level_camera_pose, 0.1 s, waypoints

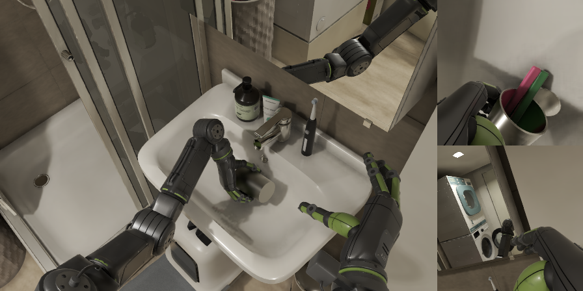R 139 533 309, -30 41 86, 83 -34 45, 96, tips 15 -12 123, 21 106 124, 4 106 125, -13 107 122, -28 104 102. L 24 1025 615, 82 57 4, 43 -66 62, 60, tips 16 -11 124, 21 -86 126, 4 -87 125, -12 -87 122, -27 -85 109. Camera 1853, -6 81 59, 100 7 0
R535633327470541586583466545096t500500500i500500500m500500500r500500500l500500500 L506756404582557504543434562060t500500500i500500500m500500500r500500500l500500500

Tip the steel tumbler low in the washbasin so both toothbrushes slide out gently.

L507756402587548498536437568047t500467493i500515499m500516497r500506500l500499500
